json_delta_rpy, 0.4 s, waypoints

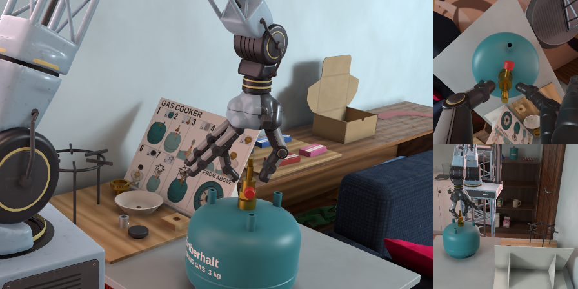R 624 87 1011, 0 0 -100, -87 50 0, 42, tips 0 -33 176, 30 125 157, 0 31 178, -30 124 157. Camera -215 -838 1454, 60 74 -30, 79 -61 7

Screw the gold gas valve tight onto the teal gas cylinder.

{"arm": {"position": {"x": -0.3, "y": -0.1, "z": -17.8}, "rotation": {"roll": -0.1, "pitch": 0.1, "yaw": 19.3}, "thumb": {"thumb_x": 0.0, "thumb_y": -0.1, "thumb_z": -0.2}, "index": {"index_x": 0.0, "index_y": -0.8, "index_z": 0.3}, "middle": {"middle_x": 0.0, "middle_y": -0.6, "middle_z": 0.3}}}
